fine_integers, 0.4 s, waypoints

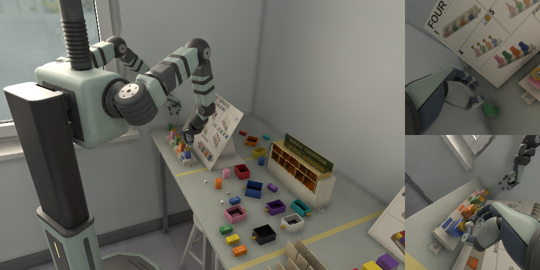R 448 -112 85, 0 -1 -100, 50 86 -1, 5, tips 14 26 90, 16 50 91, 5 37 54, -9 35 49. L 646 138 124, -1 0 -100, -86 50 0, 22, tips 12 -22 105, 20 -57 106, 5 -57 105, -8 -33 56. Base. Camera -420 -781 708, 74 50 -46, 57 -82 2
44845,-11239,8474,-8169,-30300,98,542,1443,2595,9004,1573,5048,9129,516,3746,5401,-859,3491,4891,64571,13751,12438,15640,-27159,7,2219,1240,-2178,10450,1984,-5658,10557,524,-5656,10546,-837,-3340,5565,0,0,0

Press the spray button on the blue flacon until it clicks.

44804,-11260,10286,-8174,-30303,88,944,1441,2369,8995,1472,5436,9126,516,3746,5901,-859,3391,5291,64547,13728,12474,15644,-27168,-2,2209,1236,-2161,10452,1982,-5665,10555,518,-5706,10576,-840,-3340,5518,-1,19,-1
